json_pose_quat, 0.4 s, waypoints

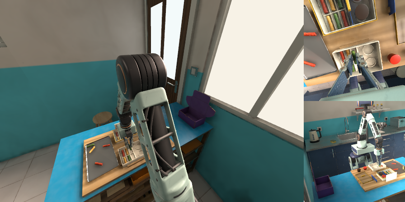R 448 9 85, 0 0 -100, -1 -100 0, 12. Base. Camera -2 91 687, 75 -42 -51, -49 -87 0
{"arm": {"position": [0.448, 0.009, 0.085], "rotation": [0.002, -1.000, 0.007, 0.002], "gripper": 0.012}, "base": [0.000, 0.000, 0.000]}

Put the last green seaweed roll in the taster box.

{"arm": {"position": [0.449, 0.008, 0.066], "rotation": [0.000, -1.000, 0.007, 0.002]}}
